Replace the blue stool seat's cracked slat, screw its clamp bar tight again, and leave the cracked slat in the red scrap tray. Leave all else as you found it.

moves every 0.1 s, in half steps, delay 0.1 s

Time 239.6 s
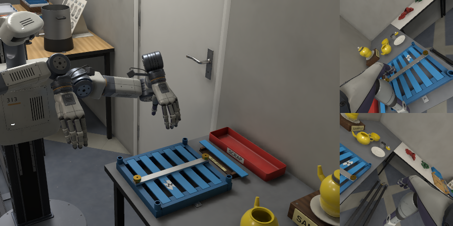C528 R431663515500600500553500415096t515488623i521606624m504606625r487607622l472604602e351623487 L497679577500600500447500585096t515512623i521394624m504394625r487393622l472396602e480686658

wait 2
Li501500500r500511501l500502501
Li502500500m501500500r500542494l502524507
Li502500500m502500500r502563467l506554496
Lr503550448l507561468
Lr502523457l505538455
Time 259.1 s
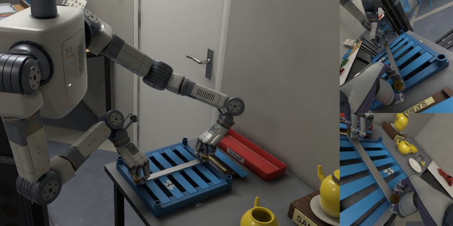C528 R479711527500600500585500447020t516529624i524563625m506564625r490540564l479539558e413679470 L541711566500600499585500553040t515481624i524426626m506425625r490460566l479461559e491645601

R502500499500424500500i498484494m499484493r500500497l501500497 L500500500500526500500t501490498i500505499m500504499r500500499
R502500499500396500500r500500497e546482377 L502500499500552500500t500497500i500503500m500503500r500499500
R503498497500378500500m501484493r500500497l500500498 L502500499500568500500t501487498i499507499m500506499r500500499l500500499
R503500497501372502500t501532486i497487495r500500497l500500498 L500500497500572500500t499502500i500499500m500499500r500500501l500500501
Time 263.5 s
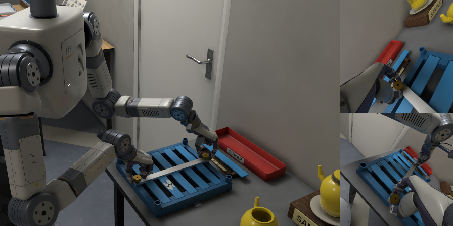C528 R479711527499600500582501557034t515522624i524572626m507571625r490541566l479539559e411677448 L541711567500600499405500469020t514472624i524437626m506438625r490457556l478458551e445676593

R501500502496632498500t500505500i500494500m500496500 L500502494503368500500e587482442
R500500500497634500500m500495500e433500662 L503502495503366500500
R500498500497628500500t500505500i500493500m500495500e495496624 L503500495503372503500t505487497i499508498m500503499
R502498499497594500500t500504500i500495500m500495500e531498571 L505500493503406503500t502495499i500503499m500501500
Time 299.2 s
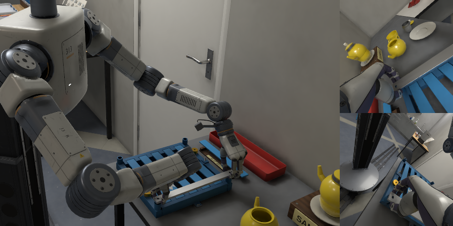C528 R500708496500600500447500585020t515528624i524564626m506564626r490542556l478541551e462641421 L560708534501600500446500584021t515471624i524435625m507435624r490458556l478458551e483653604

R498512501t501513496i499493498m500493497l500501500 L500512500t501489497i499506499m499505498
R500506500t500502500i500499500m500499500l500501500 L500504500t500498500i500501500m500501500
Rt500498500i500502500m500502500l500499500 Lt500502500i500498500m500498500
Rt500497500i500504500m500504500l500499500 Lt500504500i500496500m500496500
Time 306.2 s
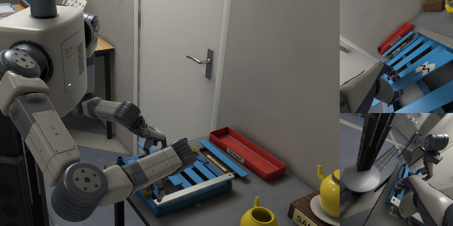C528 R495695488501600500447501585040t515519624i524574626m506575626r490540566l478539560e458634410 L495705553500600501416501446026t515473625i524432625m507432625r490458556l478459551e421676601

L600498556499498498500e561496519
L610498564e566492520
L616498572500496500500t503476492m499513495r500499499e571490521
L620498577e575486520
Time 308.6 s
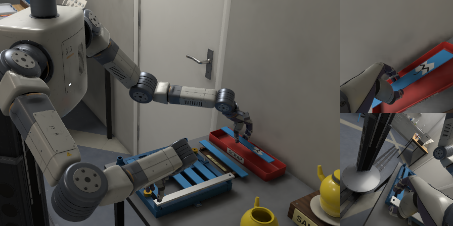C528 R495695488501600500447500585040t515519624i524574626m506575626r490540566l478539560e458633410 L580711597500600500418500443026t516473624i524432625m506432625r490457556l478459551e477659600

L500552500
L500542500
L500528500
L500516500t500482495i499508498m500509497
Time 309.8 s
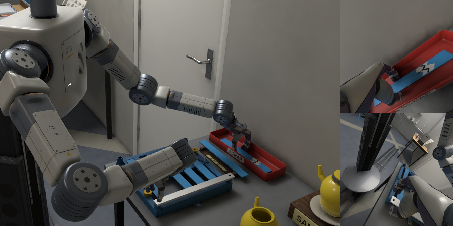C528 R495695488501600500447501585040t515519624i524574626m506575626r490540566l478539560e458633410 L580721597501600500418500443037t515479625i524428626m507427625r490458557l478459552e478659598

hold
L500488500
L500474500
L496454498r500501502l501502502
L489444493t500502500i500498500m500498500r500503504l500501503
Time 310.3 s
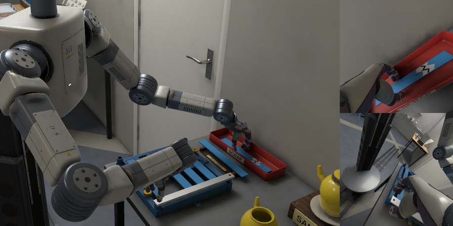C528 R495695488501600500447500585040t515519624i524574626m506575626r490540566l478539560e458633410 L580718597501600500418500443037t515480625i524428625m507427625r490458557l478459552e477659599

L469444482500502500500r500502506l500500504
L444454468t500501500r500500504l501501503
L418472456501504502500r500501503l501500502e437532527
L408486450500504500500r500500502l500500502
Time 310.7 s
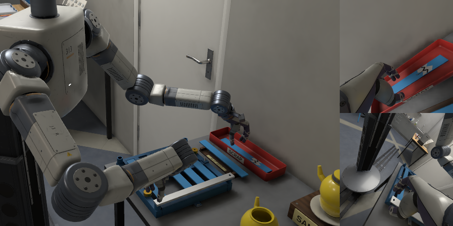C528 R495696488501600500447500585040t515519624i524574626m506575626r490540566l478539560e458633410 L573709593501600500417501444040t515481625i524426626m507425625r490460563l478460556e469664603

L412502452498504501500r500500502l500500502
L427514460498504501500r500500502
L455518475r500500502
L478518487l501500501
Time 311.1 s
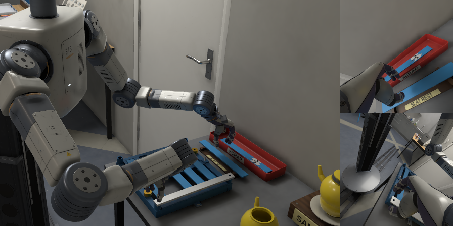C528 R495695488501600500447500585040t515519624i524574626m506575626r490540566l478539560e458634410 L557709585501600500416501446040t515481625i524426626m507425625r490460565l478460558e458669605

hold
hold
Ll500501501
hold
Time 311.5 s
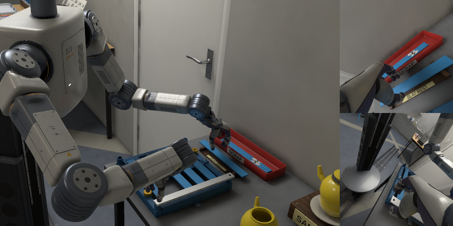C528 R495695488501600500447501585040t515519624i524574626m506575626r490540566l478539560e458634410 L555711584501600500416500446040t515481625i524426626m507425625r490460566l479461560e458669605

hold
L500508500t500499500i499501500m500501500
L500516500
L500526500501500502500
L500532500
L500532500
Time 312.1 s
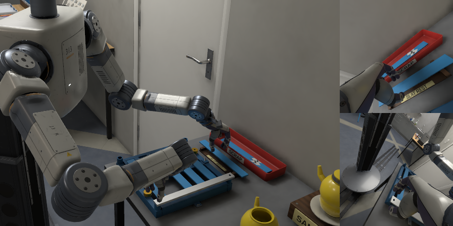C528 R495695488501600500447501585040t515519624i524574626m506575626r490540566l478539560e458634410 L555714584500600500416500446039t515480625i523427625m507426625r490460566l479461560e458669604

L500528500
L500520500
L500512500
L500506500
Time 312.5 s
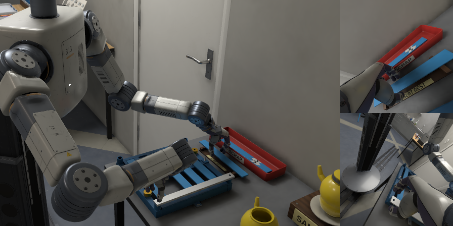C528 R495695488501600500447501585040t515519624i524574626m506575626r490540566l478539560e458634410 L555719584500600500416500446039t515480625i523427625m507426625r490460566l479461560e457670603

hold
hold
Lt500493500i500506500m500506500
Lt500487500i500512500m500512500
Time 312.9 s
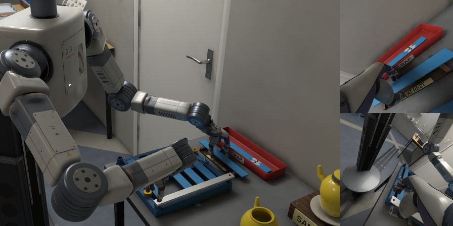C528 R495695488501600500447501585040t515519624i524574626m506575626r490540566l478539560e458634410 L555719584500600500416500446036t515479625i523428626m507427626r490460566l479461560e457670603

L500500500t500487500i500512500m500513500
Lt500496499i500501499m499501499
Lt501486495i499503498m499503497r500499498l500499498
Lt502476491i499507496m499507495r500500497l501500497
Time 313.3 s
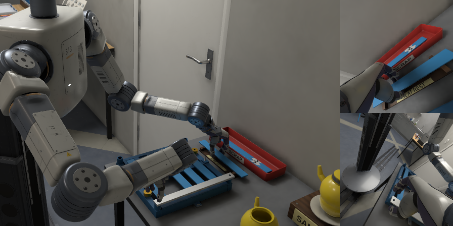C528 R495695488501600500447501585040t515519624i524574626m506575626r490540566l478539560e458634410 L555719584500600500416500446028t515475625i524432626m506432626r490460566l479461559e457670603

Li499510497m500510496r500500497l501499497
Lt502478493i499513496m500512495r500500497l501499497
Lr500500497
Li498513497m499512496r500500497l500500498
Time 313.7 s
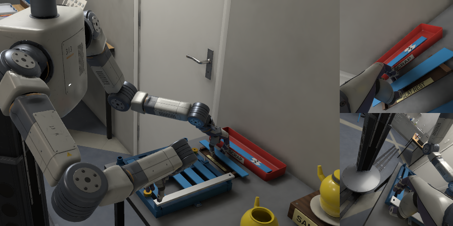C528 R495695488501600500447501585040t515519624i524574626m506575626r490540566l478539560e458634410 L555719584500600500416500446026t515473624i524432625m507432625r490460562l479460555e457670603

Lr500500497l500500498
hold
Lr500499497l500499498
hold
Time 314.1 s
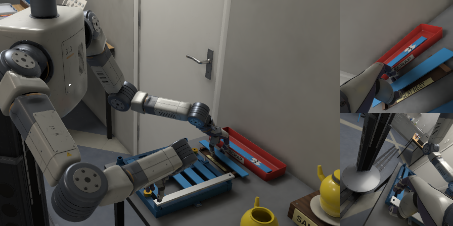C528 R495695488501600500447501585040t515519624i524574626m506575626r490540566l478539560e458634410 L555719584500600500416500446026t515473624i523432625m506432625r490460559l479460553e457670603

L500498500
L500494500r500499499l500499498
L500486500
L497476500
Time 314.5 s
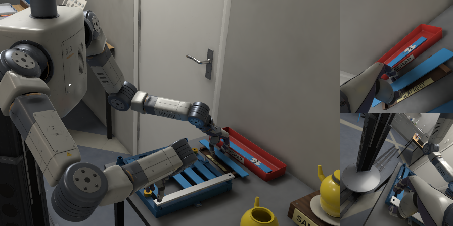C528 R495695488501600500447501585040t515519624i524574626m506575626r490540566l478539560e458634410 L555718584500600500416500446026t515473624i523432625m506432625r490458557l478458551e457670603

L492462496r499499499
L485452492
L474446485
L459450477e481502511
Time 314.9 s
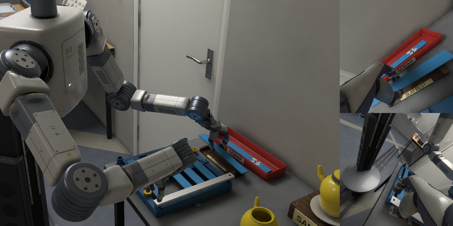C528 R495695488501600500447500585040t515519624i524574626m506575626r490540566l478539560e458634410 L553710583500600500416500446026t515473624i523432625m506432625r490458556l478458551e456670605

L440462467
L424476457
L413488450
L408492447
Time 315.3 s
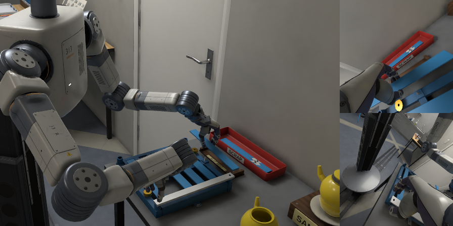C528 R495695488501600500447500585040t515519624i524574626m506575626r490540566l478539560e457633410 L540705576500600501416501446026t515473624i523432625m506432625r490458556l478458551e448672605

L405496447
L404500445e441514492
L405504447e443512491
L407506446e443510488
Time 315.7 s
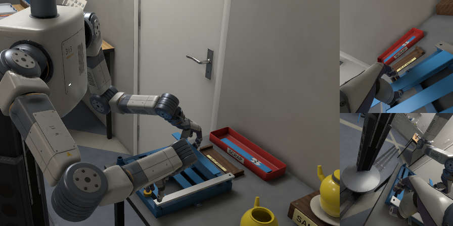C528 R495696488501600500447500585040t515519624i524574626m506575626r490540566l478539560e458634410 L521704566500600501416501446026t515473624i523432625m506432625r490458556l478458551e437675604

L407506446e440510485
L405506444e440508482
L409508449e442506484
L415512452e445502484
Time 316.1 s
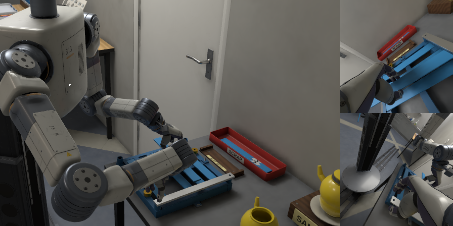C528 R495695488501600500447500585040t515519624i524574626m506575626r490540566l478539560e458634410 L503706556500600500416501446026t515473624i523432625m506432625r490458556l478458551e425676601

L431516462
L449518470
L469518482
L486516493
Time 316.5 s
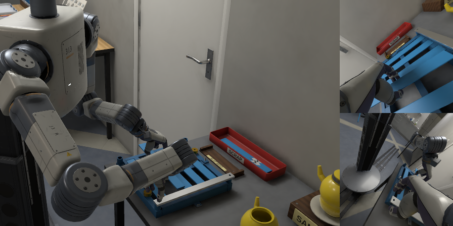C528 R495695488501600500447501585040t515519624i524574626m506575626r490540566l478539560e458633410 L492709551500600501416501446026t515473624i523432625m506432625r490458556l478458551e418676600

L497510497
hold
hold
L500500500
hold
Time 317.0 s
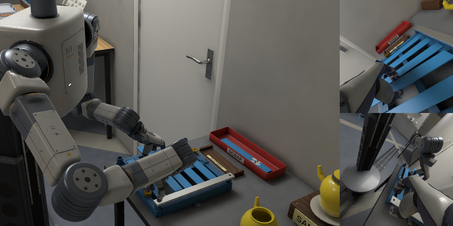C528 R495695488501600500447501585040t515519624i524574626m506575626r490540566l478539560e458633410 L492710550500600500416500446026t515473624i523432625m506432625r490458556l478458551e417676599

hold
L502502499
L503504495500502500500t501479494i499513496r500499500
L505508490
L505512490
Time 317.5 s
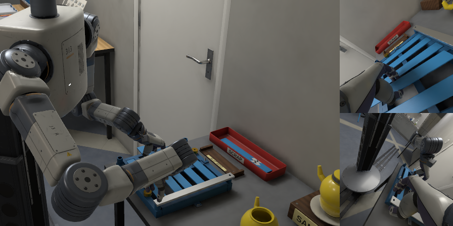C528 R495695488501600500447501585040t515519624i524574626m506575626r490540566l478539560e458633410 L492711549500600501415500447027t515474624i524432625m506432625r490457556l478458551e418677599

L504514492500502500500
L503514495
L502512496
L503508497
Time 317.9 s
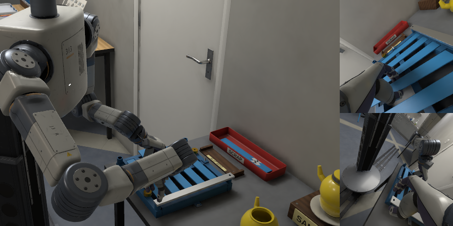C528 R495695488501600500447501585040t515519624i524574626m506575626r490540566l478539560e458633410 L493714548500600501415500448027t515474624i524433625m506432625r490457556l478458551e418677598

L502504499
hold
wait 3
L498496501
L498492501
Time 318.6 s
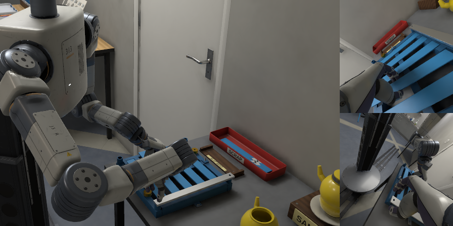C528 R495695488501600500447501585040t515519624i524574626m506575626r490540566l478539560e458633410 L493714548500600501415500448027t515474624i524433625m506432625r490457556l478458551e418677598

L497486505
L497482505t502477493
L497482505
L497486503
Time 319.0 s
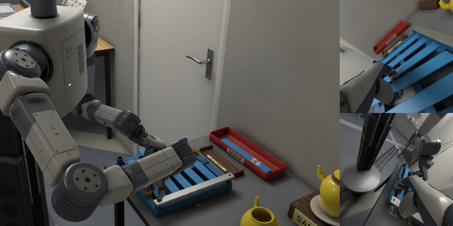C528 R495695488501600500447501585040t515519624i524574626m506575626r490540566l478539560e458633410 L493712549500600501415500448027t515474624i524433625m506432625r490457556l478458551e418677599

hold
hold
hold
L500502500
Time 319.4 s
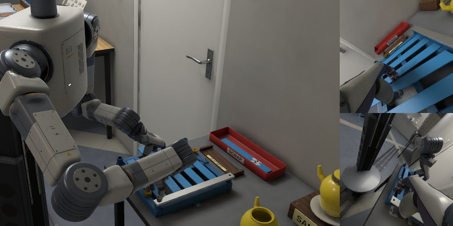C528 R495695488501600500447500585040t515519624i524574626m506575626r490540566l478539560e458633410 L492710549500600501415500448027t515474624i524433625m506432625r490457556l478458551e417677599

L502506499500498500500
L502512496500496500500
L503516495
L503516495500496500500
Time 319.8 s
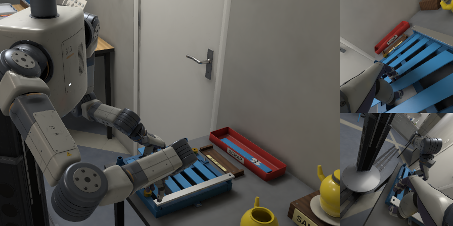C528 R495695488501600500447501585040t515519624i524574626m506575626r490540566l478539560e458633410 L492712549500600501416500446027t515474624i524433625m506432625r490457556l478458551e417677598

L505516496e506502500
L503512497
L502508499
hold
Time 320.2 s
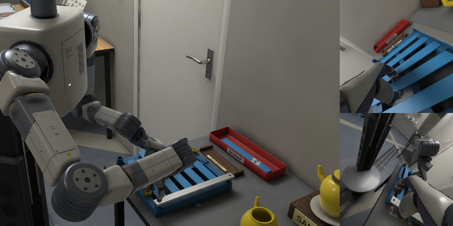C528 R495696488501600500447500585040t515519624i524574626m506575626r490540566l478539560e458634410 L493715548500600501416500445027t515474624i524433625m506432625r490457556l478458551e418677597

hold
hold
L502500499
L503500495
L506500492
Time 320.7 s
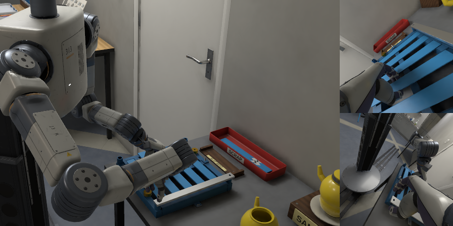C528 R495695488501600500447501585040t515519624i524574626m506575626r490540566l478539560e458634410 L493715548500600501416500445027t515474624i524433625m506432625r490457556l478458551e418677597

L507500489
L508502491t503477493i498512497
L506504492
L502508496
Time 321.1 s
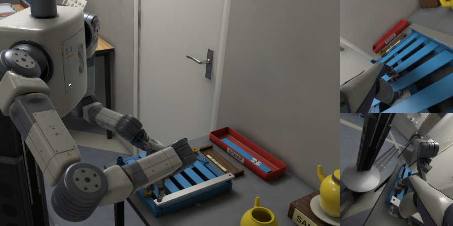C528 R495695488501600500447501585040t515519624i524574626m506575626r490540566l478539560e458634410 L494715546500600501416500445027t515474624i523433625m506432625r490457556l478458551e420678595

L500510500
L500508500
L500506500
L500506500
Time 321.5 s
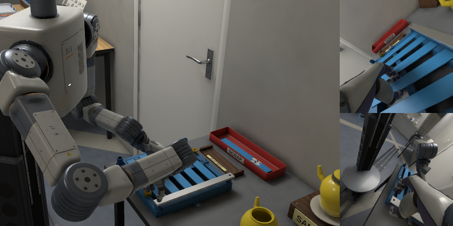C528 R495695488501600500447501585040t515519624i524574626m506575626r490540566l478539560e458633410 L494717546500600501416501445026t515474624i523433625m506432625r490457556l478458551e419678595

L500506500498500501500t503482495i499509497m500508497
Lt501494499i500503499m500503499
Lt500501500i500499500m500499500
Lt500503500i500497500m500497500
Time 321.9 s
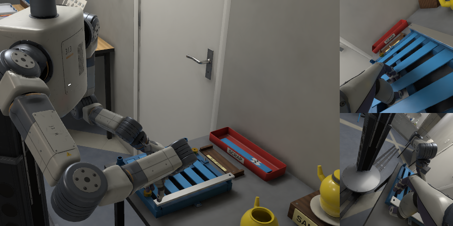C528 R495695488501600500447501585040t515519624i524574626m506575626r490540566l478539560e458634410 L494717546501600501416501445029t515476625i523432625m506432625r490457556l478458551e419678595

Lt500504500i500495500m500494500
Lt500505500i500494500m500493500r500502503l500502504
Lt500503500i500497500m500492501r500501503l500501503
Lm501492501r500502507l501502505
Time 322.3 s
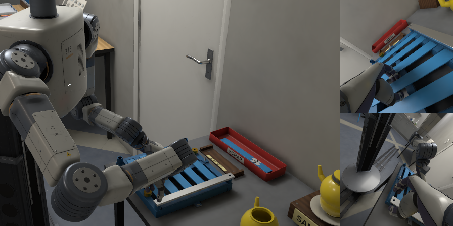C528 R495695488501600500447501585040t515519624i524574626m506575626r490540566l478539560e458634410 L494717545500600501416501445037t514480624i523426625m506430624r490458559l478460553e419678595

Li501500500m501491501r500500504l501501503
Lt501500500m501491502r500500504
L503506503m501491502r500500502l500500502
Lr500500502
Lm500492502r500500502l500500502
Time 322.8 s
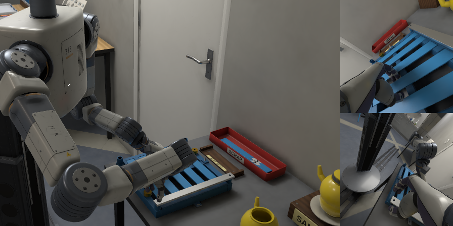C528 R495695487501600500447501585040t515519624i524574626m506575626r490540566l478539560e458634410 L494717545501600501416501445038t515480624i524426625m506427624r490459565l478461558e419678595

hold
L503500503m500492502r500501501l501500501
R504502505 L503488503r500501501l501500501
R506504508 L513470502498506501500m500492502
R508506512 L528450499498518501500
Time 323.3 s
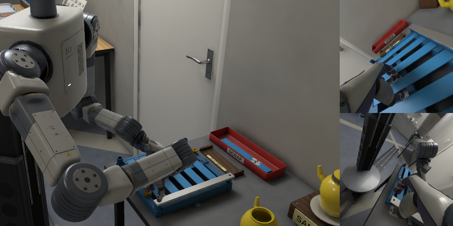C528 R495696488501600500447500585040t515519624i524574626m506575626r490540566l478539560e458634411 L495714545500600500416500446041t515480624i524426625m506421626r490460566l479461559e420678595

R507510515 L556440495500538500500t500501500m500501500
R508512519 L583442487500558500500m500505499e589490543
R510514521 L608454485500576500500m500506499
R512516524 L624468482498586501500m500504499
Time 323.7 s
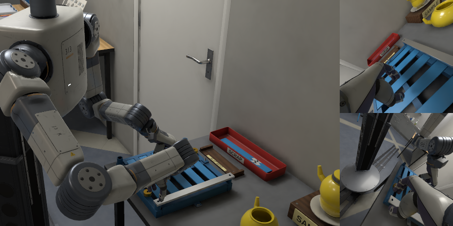C528 R497698491501600500447501585040t515519624i524574626m506575626r490540566l478539560e460635414 L509704543500600501403500477041t515481624i524426625m506424626r490460566l479461559e434676601

R512518524 L634482481498592501500
R511520522 L637490479497596500500
R507518518 L638496480497596500500
R506516513 L638498480497596500500
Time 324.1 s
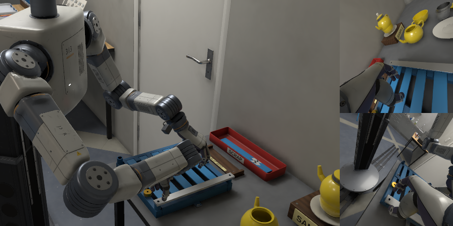C528 R499701495500600500447500585040t515519624i524574626m506575626r490540566l478539560e462637418 L533702539499600501407499537040t515481624i524426625m506425625r490460566l479461559e458667610

R505512509 L634500481497592500500
R504510505 L625502483496584498500
R501508502 L595508488496564498500
L557514493497540497500
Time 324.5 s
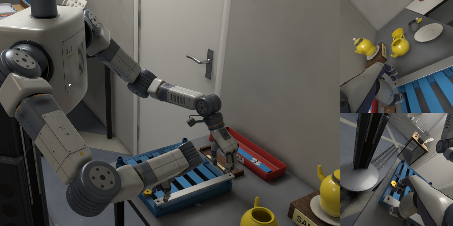C528 R500703496500600500447501585040t515519624i524574626m506575626r490540566l478539560e463638419 L557702535499600501440499580040t515481624i524426625m506425625r490460566l479461559e480654606

R499502498 L523514496499518498500
L507508499
hold
L500502500500500500500
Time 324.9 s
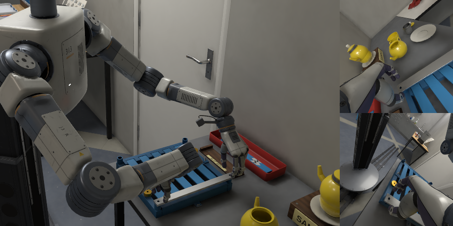C528 R500704496501600500447501585040t515519624i524574626m506575626r490540566l478539560e463639419 L560703534500600500447500585040t515481624i524426625m506425625r490460566l479461559e483653603

hold
hold
R500508500t500501500i500499500m500499500 L500508500t500499500m500501500
R500516500 L502516499t500494499i499503500m500503499r500500499
R500526500 L500526497t500499500i499500500m500501500r500500499
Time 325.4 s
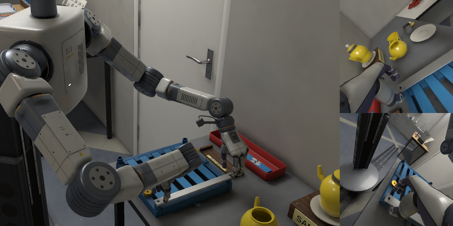C528 R500704496501600500447501585039t515520624i524574626m506574626r490540566l478539560e463639420 L560704534500600500447500585039t515480624i524426625m506426625r490460566l479461559e483653603

R502530499t500506500i500493500m500493500 L500530497t500494499i500503499m500503499l500500499
R502526499t500512500i500487500m500487500 L500528500t500497500i500504500m500504500r500500501l500500501
R500520500t500512500i500487500m500487500e503500503 L500520500t500490500i500510500m500511500r500500501l500500501
Rt500510500i500498500m500494500e503498500 Lt500491501i500510501m500511501
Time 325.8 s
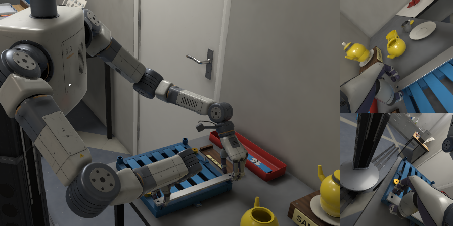C528 R500709496500600500447500585023t515527625i524565626m506565626r490540566l478539560e462641421 L560709534500600500447500585029t515475624i523431625m506430625r490460566l479461559e482654601

Rt501505498i499497498m500498498 Lm500507500
Rt501514495i499493497m500494496r500500498l501500498 Lt501494498i500501499m500500498r500500498l500500499
Rt502521492i499488496m500490495r500500497 Lt502485494i499503497m500503496r500500497l501500497
Rt502522493m499489496l501500497 Lt502480492i499506497m499506496
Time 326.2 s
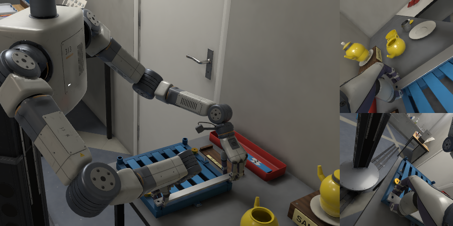C528 R500710496501600500447500585021t515528624i524564625m507564625r490540565l479539559e463641421 L560710534500600500447500585022t515472625i524435626m506434625r490460566l478461559e482655601

R500504497i498488497r500500497 Lt502483494i499508497m499508497r500500497l501499497
Rr500500497l501500497 Lt502482494i499511497m499511497r500500497
R500500497m500490496r500500497 L502498499r500500497l500500498
R500496497r500500497l500500498 L500494500r500500497l500500498
